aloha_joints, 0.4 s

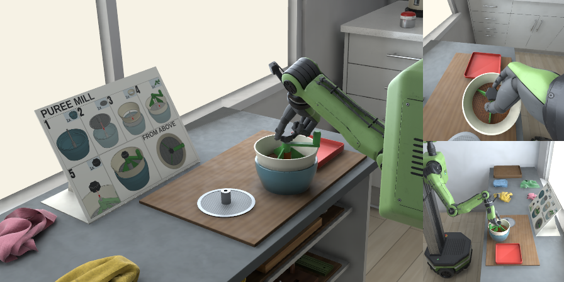R joints 29 28 94 -104 103, 581 -414 151, 48 13 -87, -19 -95 -25, 27, tips 15 18 125, 15 76 125, 7 44 74, -10 40 66. Torso joints 689. Base. Camera -189 808 764, 59 -70 -40, -78 -62 -5
[0.514, 0.497, 1.646, -1.823, 1.799, 0.28, 0.015, 0.018, 0.125, 0.015, 0.076, 0.125, 0.007, 0.044, 0.074, -0.010, 0.040, 0.066, 0.689, 0.000, 0.000, 0.000]

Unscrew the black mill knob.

[0.514, 0.496, 1.645, -1.821, 1.796, 0.21, 0.015, 0.023, 0.124, 0.015, 0.072, 0.125, 0.007, 0.044, 0.073, -0.010, 0.040, 0.065, 0.689, 0.000, 0.000, 0.000]
